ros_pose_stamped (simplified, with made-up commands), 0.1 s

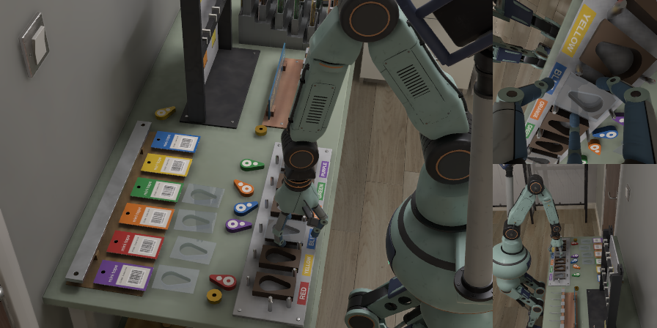R 272 43 832, 0 0 -100, 100 0 0, 74, tips 0 -44 147, 39 23 147, -40 22 147. Base. Camera 163 1198 2121, 14 -72 -68, -98 -18 0
pose: {position: {x: 0.2716, y: 0.0434, z: 0.8322}, orientation: {x: -0.708, y: -0.706, z: 0.000, w: 0.002}}
gripper: {position: 0.0744}
thumb: {thumb_x: 0.0000, thumb_y: -0.0444, thumb_z: 0.1466}
index: {index_x: 0.0393, index_y: 0.0225, index_z: 0.1467}
middle: {middle_x: -0.0401, middle_y: 0.0224, middle_z: 0.1467}
base: {forward: 0.0000, left: 0.0000, turn_left: 0.000}

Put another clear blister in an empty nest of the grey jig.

pose: {position: {x: 0.2718, y: 0.0434, z: 0.8324}, orientation: {x: -0.708, y: -0.706, z: 0.000, w: 0.002}}
gripper: {position: 0.0726}
thumb: {thumb_x: 0.0000, thumb_y: -0.0442, thumb_z: 0.1466}
index: {index_x: 0.0378, index_y: 0.0221, index_z: 0.1466}
middle: {middle_x: -0.0386, middle_y: 0.0220, middle_z: 0.1466}
